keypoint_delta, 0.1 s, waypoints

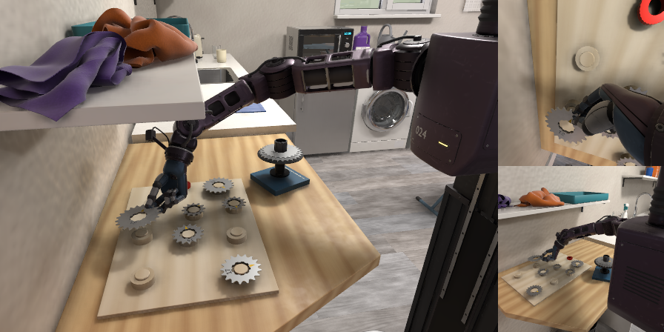R -213 388 600, -38 21 -90, 8 98 19, 0, tips 13 35 103, 19 43 105, 5 42 103, -8 34 48, -18 34 43. Base. Camera 1335, 0 44 90, 100 0 0

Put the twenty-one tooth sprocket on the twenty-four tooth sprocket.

R501507504499466499497466493t505535477i495480489m498484490r499501499l500500500 B500500500
